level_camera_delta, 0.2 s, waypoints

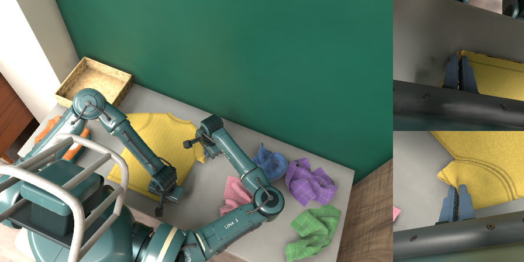R 93 1116 518, 1 100 -1, -56 1 83, 5. L -53 1116 339, 0 100 0, -92 0 39, 4. Base. Camera 1911, 4 88 48, 100 -5 0

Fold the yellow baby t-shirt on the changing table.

R500502501500500500502 L499502501500500501496 B500500500
